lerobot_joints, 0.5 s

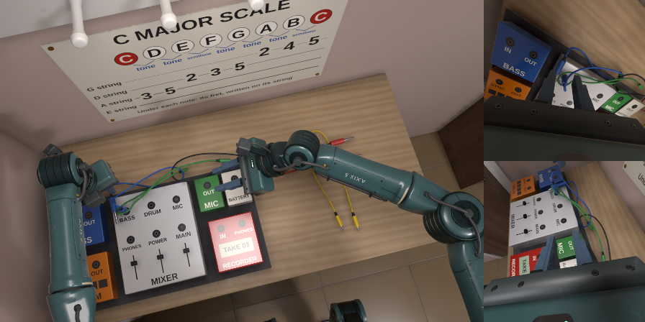R joints 88 4 -89 59 -56 47 134, 561 166 165, 5 80 -60, 100 -7 -1, 28. L joints 107 40 -120 44 -67 86 -161, 594 428 147, 1 -1 -100, 32 -95 1, 28. Torso joints 386. Base. Camera 347 155 1039, 27 -5 -96, -23 -97 -1
{"right_j1.pos": 88.4, "right_j2.pos": 4.5, "right_j3.pos": -89.3, "right_j4.pos": 59.0, "right_j5.pos": -56.3, "right_j6.pos": 46.9, "right_j7.pos": 134.5, "right_grip.pos": 26, "left_j1.pos": 107.2, "left_j2.pos": 39.6, "left_j3.pos": -120.4, "left_j4.pos": 44.2, "left_j5.pos": -66.6, "left_j6.pos": 85.9, "left_j7.pos": -160.8, "left_grip.pos": 25, "t1.pos": 385.7, "forward.pos": 0.0, "left.pos": 0.0, "turn_left.pos": 0.0}

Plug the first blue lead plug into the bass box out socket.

{"right_j1.pos": 88.3, "right_j2.pos": 4.4, "right_j3.pos": -89.3, "right_j4.pos": 58.9, "right_j5.pos": -56.2, "right_j6.pos": 46.9, "right_j7.pos": 134.4, "right_grip.pos": 26, "left_j1.pos": 106.9, "left_j2.pos": 40.9, "left_j3.pos": -120.5, "left_j4.pos": 45.3, "left_j5.pos": -67.1, "left_j6.pos": 85.0, "left_j7.pos": -161.1, "left_grip.pos": 25, "t1.pos": 385.7, "forward.pos": 0.0, "left.pos": 0.0, "turn_left.pos": 0.0}
